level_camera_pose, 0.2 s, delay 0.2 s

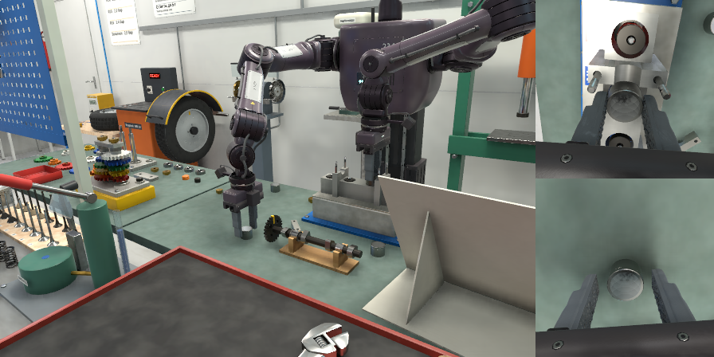R -83 473 975, 0 100 0, 62 0 79, 51. L 265 346 1009, 0 100 0, -61 0 -79, 33. Base. Camera 1360, -2 32 95, 100 5 0
R479618494500600500562500579051 L566586502500600500439500421033 B500500500

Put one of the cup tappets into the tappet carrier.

L566588502500600500439500421024
